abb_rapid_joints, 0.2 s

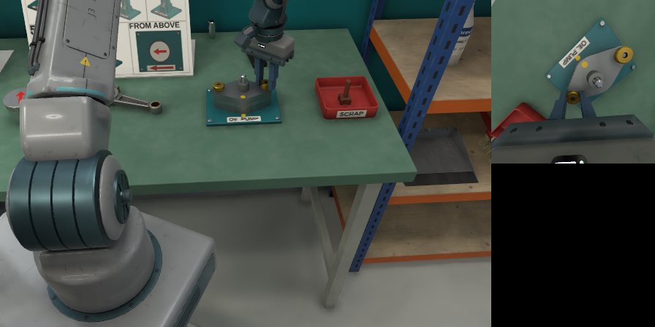R joints -27 52 -49 93 45 57 155, 613 -46 73, 0 0 -100, 20 98 0, 24. Torso joints 519. Base. Camera -134 -303 625, 64 26 -73, 38 -92 0
MoveAbsJ [-27.4,51.8,-49.2,93.1,45.0,56.9,154.8], vmax, fine, tool0;
g_MoveTo 24.2;
Set_torso [519.4];
Set_base [0.0,0.0,0.0];

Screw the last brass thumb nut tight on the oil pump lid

MoveAbsJ [-27.3,51.8,-49.2,93.2,45.0,56.9,154.7], vmax, fine, tool0;
g_MoveTo 39.2;
